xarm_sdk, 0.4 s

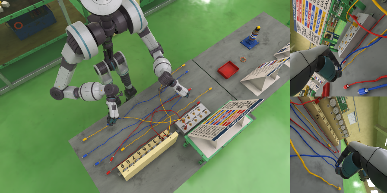R 392 -315 108, 5 -58 -81, 96 -20 20, 0, tips 20 44 152, 25 73 154, 9 55 79. L 556 301 99, 4 56 -83, -99 -12 -12, 0, tips 20 -46 151, 24 -75 154, 9 -55 79. Base. Camera 1021 -468 1580, -38 30 -88, 62 78 0
right.set_servo_cartesian([392.4, -314.8, 107.5, 165.9, 32.9, 70.2])
right.set_gripper_position(0)
right.move_thumb(19.7, 44.0, 152.0)
right.move_index(25.3, 72.7, 154.4)
right.move_middle(8.8, 55.0, 79.0)
left.set_servo_cartesian([556.5, 301.4, 99.3, -171.6, 33.4, -78.6])
left.set_gripper_position(0)
left.move_thumb(20.4, -46.0, 151.4)
left.move_index(23.7, -75.4, 154.4)
left.move_middle(8.5, -55.2, 79.0)
base.move(0.0, 0.0, 0.0)

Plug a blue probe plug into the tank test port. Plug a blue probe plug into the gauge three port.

right.set_servo_cartesian([438.1, -262.9, 139.2, 165.0, 16.8, 62.4])
right.move_thumb(22.7, 52.3, 150.3)
right.move_index(25.4, 63.0, 151.5)
right.move_middle(8.8, 56.4, 78.5)
left.set_servo_cartesian([563.3, 271.9, 130.2, -172.3, 17.8, -74.5])
left.set_gripper_position(3)
left.move_thumb(22.7, -53.9, 149.5)
left.move_index(25.1, -66.5, 151.7)
left.move_middle(8.5, -56.3, 77.9)
base.move(0.0, 0.1, 0.0)
